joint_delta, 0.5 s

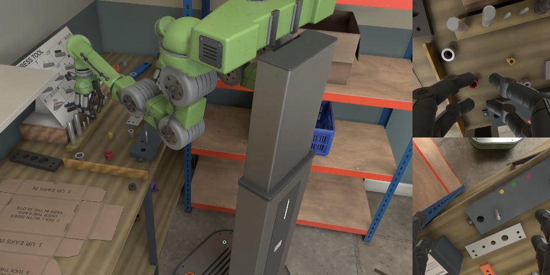R joints -10 -17 97 34 61 -149 -19, 495 -125 190, 0 0 -100, 0 100 0, 126, tips 18 -74 147, 18 74 147, -18 74 147, -18 -74 147. L joints 0 9 78 22 125 141 -131, 581 197 190, 0 0 -100, 25 -97 0, 16, tips 18 16 146, 18 -16 146, -18 -16 146, -18 16 146. Torso joints 726. Base. Camera -488 819 985, 50 -61 -62, -76 -65 3

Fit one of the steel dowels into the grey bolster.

R499497502501500500501500 L501497503501500501499500t500500500i500500501m500500501r500500501 B551474501
